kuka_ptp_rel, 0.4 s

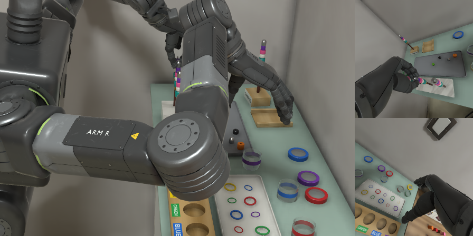R joints 110 35 -72 114 -107 101 -106, 471 -98 1055, 0 0 -100, 100 0 0, 96, tips 15 -12 123, 21 106 124, 4 106 125, -13 107 122, -28 104 102. L joints 147 83 -122 141 71 -95 86, 365 347 962, -1 -1 -100, -84 -54 1, 5, tips 15 -37 124, 24 -57 125, 6 -57 125, -9 -41 58, -21 -40 52. Torso joints 207. Base. Camera 235 -1071 1584, 8 87 -48, 100 -7 4

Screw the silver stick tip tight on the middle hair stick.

R: PTP_REL {A1 -0.02, A2 0.05, A3 0.01, A4 0.01, A5 0.00, A6 -0.03, A7 -0.03}
L: PTP_REL {A1 -2.07, A2 12.04, A3 4.75, A4 -8.84, A5 17.86, A6 17.31, A7 -58.53}
L: GRIP(0.0)
L: SET_ring({ring_x -1.0, ring_y -0.7, ring_z -0.5})
L: SET_little({little_x -0.5, little_y -1.6, little_z -1.4})
